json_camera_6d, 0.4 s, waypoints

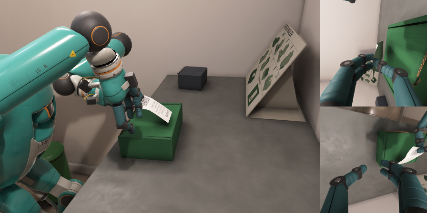R -66 33 618, 24 71 66, 10 -69 72, 30, tips 0 -24 146, 12 23 146, -12 22 146. L -67 -21 775, 97 21 -11, -13 87 48, 0, tips 0 5 143, 12 -6 146, -12 -5 146. Base. Camera 1321, -7 -89 -44
{"right": {"position": [-0.066, 0.033, 0.618], "rotation": [-0.965, 0.112, 0.238, 0.097, -0.691, 0.716], "gripper": 0.030, "thumb": [0.000, -0.024, 0.146], "index": [0.012, 0.023, 0.146], "middle": [-0.012, 0.022, 0.146]}, "left": {"position": [-0.067, -0.021, 0.775], "rotation": [-0.197, 0.454, -0.869, -0.127, 0.867, 0.482], "gripper": 0.000, "thumb": [0.000, 0.005, 0.143], "index": [0.012, -0.006, 0.146], "middle": [-0.012, -0.005, 0.146]}, "base": [0.000, 0.000, 0.000]}

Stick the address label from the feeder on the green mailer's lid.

{"right": {"position": [-0.035, 0.018, 0.688], "rotation": [-0.987, 0.159, -0.016, -0.105, -0.576, 0.811], "gripper": 0.030, "thumb": [0.000, -0.025, 0.146], "index": [0.012, 0.023, 0.147], "middle": [-0.012, 0.023, 0.147]}, "left": {"position": [-0.064, 0.002, 0.786], "rotation": [-0.201, 0.453, -0.868, -0.125, 0.867, 0.482], "gripper": 0.000, "thumb": [0.000, -0.018, 0.129], "index": [0.012, 0.019, 0.131], "middle": [-0.012, 0.020, 0.131]}, "base": [0.000, 0.000, 0.000]}
